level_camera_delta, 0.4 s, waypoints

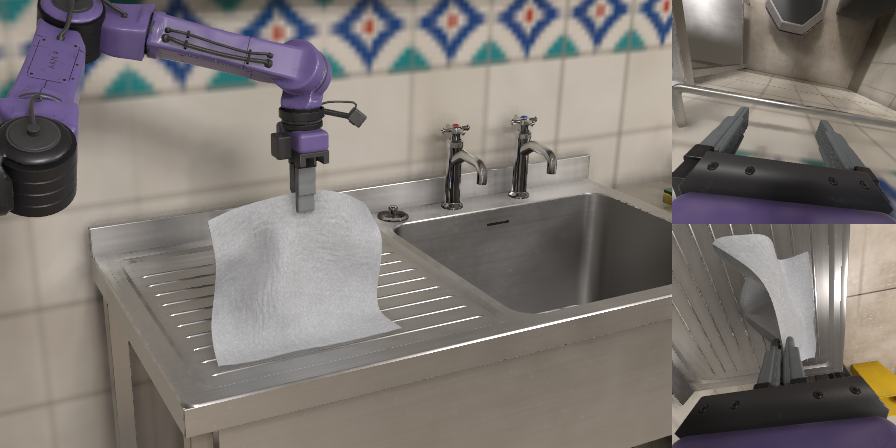R -51 472 1389, 0 100 0, 43 0 -90, 7. L -789 332 1419, 0 100 0, -90 0 -43, 94. Camera 683, 0 34 94, 100 0 0

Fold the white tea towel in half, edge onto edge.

R554435431500500500499 L500500500
